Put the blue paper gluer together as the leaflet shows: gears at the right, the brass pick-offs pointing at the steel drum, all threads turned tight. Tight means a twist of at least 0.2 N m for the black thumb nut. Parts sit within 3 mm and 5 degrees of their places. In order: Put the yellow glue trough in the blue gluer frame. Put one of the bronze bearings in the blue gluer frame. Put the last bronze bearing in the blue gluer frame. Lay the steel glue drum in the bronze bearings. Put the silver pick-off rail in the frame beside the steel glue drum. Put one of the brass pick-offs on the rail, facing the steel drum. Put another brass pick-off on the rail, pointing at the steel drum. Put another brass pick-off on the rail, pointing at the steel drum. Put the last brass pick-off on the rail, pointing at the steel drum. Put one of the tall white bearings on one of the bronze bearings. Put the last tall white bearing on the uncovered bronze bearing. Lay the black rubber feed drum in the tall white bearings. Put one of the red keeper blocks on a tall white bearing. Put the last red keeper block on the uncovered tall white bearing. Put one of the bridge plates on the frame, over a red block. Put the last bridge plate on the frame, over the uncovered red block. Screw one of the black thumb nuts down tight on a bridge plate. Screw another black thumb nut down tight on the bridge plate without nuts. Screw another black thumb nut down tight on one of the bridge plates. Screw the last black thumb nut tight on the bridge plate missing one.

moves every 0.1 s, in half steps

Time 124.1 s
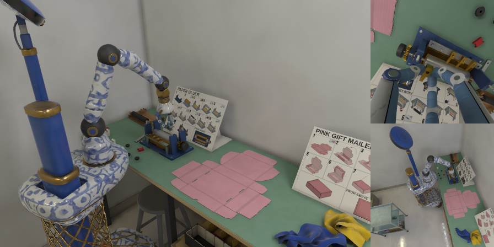C525 R465687640503600509438495578009t500477646i505503647m493504647e414576593

R452560502
R479564502
R494552501
R497534500
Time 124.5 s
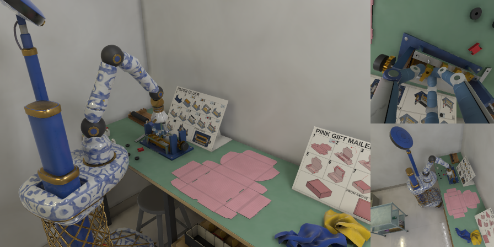C525 R458700641502600508439495579009t500477646i505503647m493504647e418578596

R498516499
hold
hold
hold
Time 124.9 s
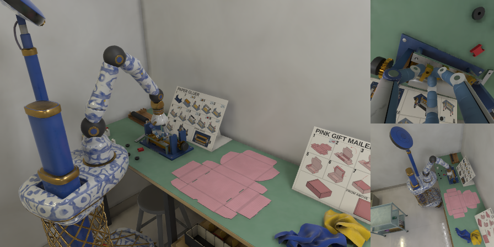C525 R458702641502600509439495579009t500477646i505503647m493504647e419579596

R499500502500496500500
R499502502500490500500e509504494
R499504502500490500500
R499506502500494500500
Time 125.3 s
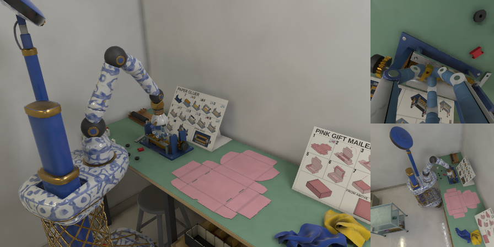C525 R458703641502600509434495575009t500477646i505503647m493504647e421579595

R499508502
R500510500
R500510500
R500510500
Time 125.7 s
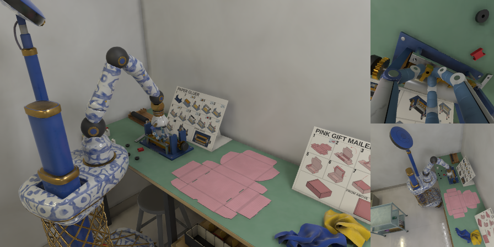C525 R457705641502600509434495575009t500477646i505503647m493504647e422580596

R500510500
R500510500
R500508500
R498508499
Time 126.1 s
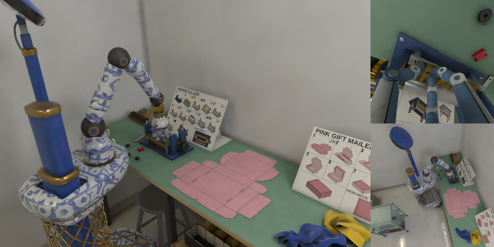C525 R457707641502600509434495575009t500477646i505503647m493504647e424581597

R498508499
R500504500
R500500500
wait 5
Rt500497499i502501500m498501500
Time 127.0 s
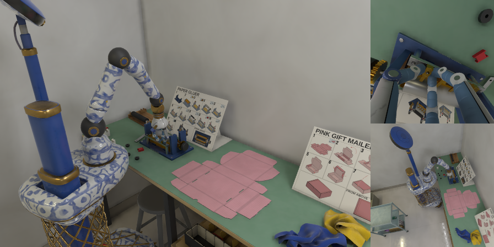C525 R457708641502600509434495575008t500477646i505503647m493504647e424581597

Rt500498499
Rt500498499
Rt500497500i502501500m498501500
Rt500496501
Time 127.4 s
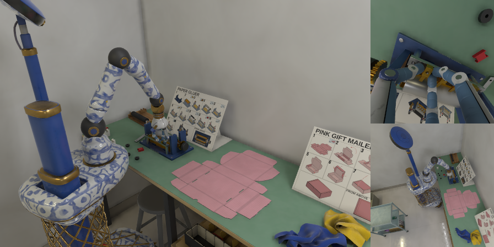C525 R457708641502600509434495575015t500473645i508504647m491505647e424581597

Rt500497501i502501500
Ri502501500
hold
Rt500499501
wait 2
R500488500t500498501
